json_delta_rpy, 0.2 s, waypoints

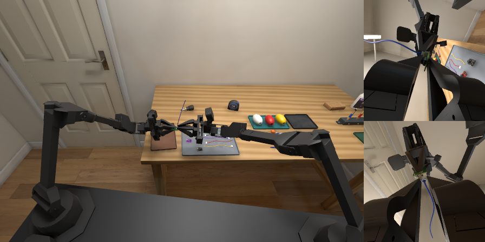R 424 83 188, -3 100 5, -100 -3 -2, 11. L 431 112 176, 3 -99 10, 3 -9 -100, 9. Camera -124 10 714, 74 9 -66, 12 -99 0

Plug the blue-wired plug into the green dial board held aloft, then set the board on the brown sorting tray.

{"right": {"position": {"x": -0.3, "y": 0.5, "z": 0.0}, "grip": 0.39}, "left": {"position": {"x": 0.0, "y": 0.3, "z": 0.4}, "rotation": {"roll": 0.0, "pitch": 0.1, "yaw": 0.0}, "grip": 0.07}}
